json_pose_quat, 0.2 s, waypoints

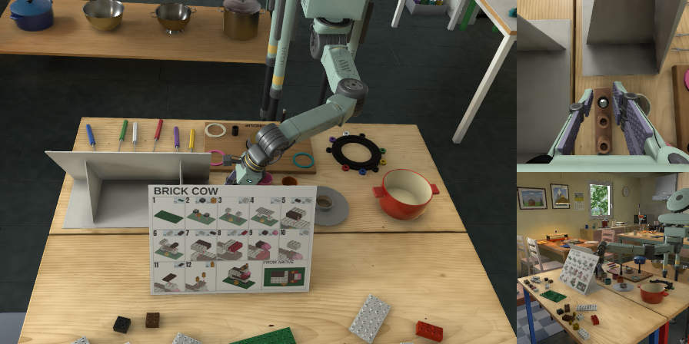R 822 -378 87, -1 -43 -90, -100 3 0, 32. Base. Camera 1750 -464 1139, -69 12 -71, 8 99 9
{"arm": {"position": [0.822, -0.378, 0.087], "rotation": [0.157, 0.680, -0.700, 0.151], "gripper": 0.032}, "base": [0.000, 0.000, 0.000]}

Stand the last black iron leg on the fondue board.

{"arm": {"rotation": [0.156, 0.680, -0.700, 0.153]}}
